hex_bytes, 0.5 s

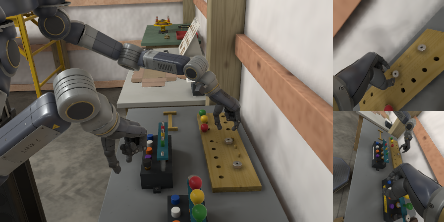R -113 386 555, 0 100 0, 47 0 88, 15, tips 15 25 124, 16 68 126, 6 43 74, -10 40 66, -22 39 60. L 193 511 927, 0 100 1, -97 0 24, 19, tips 15 -23 124, 16 -70 125, 6 -43 74, -10 -40 66, -22 -39 59. Base. Camera 598, -2 43 90, 100 4 0

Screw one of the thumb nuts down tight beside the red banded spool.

800800800800800800D758008008008008008008008008008008008008008008007CF7C491E7FC80D821C1B800800800800800800800800800800800800800800800800800800
